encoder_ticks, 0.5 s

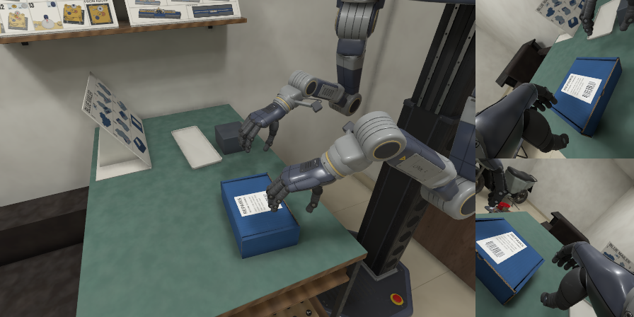R joints -40 -14 26 125 0 -56 6, 436 -133 952, 33 5 -94, 92 18 33, 60, tips 15 9 125, 21 84 125, 4 85 126, -13 84 122, -27 86 109. L joints 24 13 -30 112 23 -84 -24, 460 115 950, 8 -1 -100, -80 59 -8, 60, tips 15 -9 124, 21 -85 125, 4 -85 125, -13 -85 121, -27 -87 109. Torso joints 645. Base. Camera 732 482 1387, -29 -77 -57, -93 37 -2
1592,1893,2347,3467,2047,1410,2122,60,15,9,125,21,84,125,4,85,126,-13,84,122,-27,86,109,2321,2197,1706,3320,2315,1089,1779,60,15,-9,124,21,-85,125,4,-85,125,-13,-85,121,-27,-87,109,645,0,0,2048

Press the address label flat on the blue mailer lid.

1657,2062,2511,3445,2243,1182,1826,60,15,9,125,21,84,125,4,84,126,-13,85,122,-28,87,109,2415,2183,1800,3320,2421,1147,1700,60,15,-9,124,21,-85,125,4,-84,125,-13,-85,121,-28,-87,109,645,0,0,2048
